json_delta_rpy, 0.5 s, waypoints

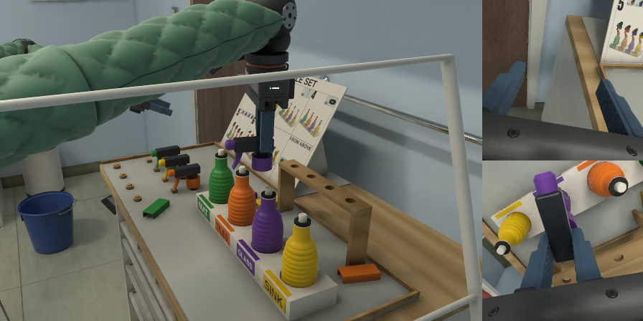R 875 -279 246, -1 1 -100, -6 100 1, 21. L 678 442 114, 91 10 -41, 11 -99 0, 78. Base. Camera 751 -970 498, 11 92 -38, 99 -12 0

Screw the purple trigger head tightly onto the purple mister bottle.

{"right": {"position": {"x": 10.8, "y": -28.9, "z": -24.3}, "rotation": {"roll": -0.6, "pitch": -0.3, "yaw": -1.2}, "grip": 0.00}, "left": {"position": {"x": 0.2, "y": 0.3, "z": -0.1}}}
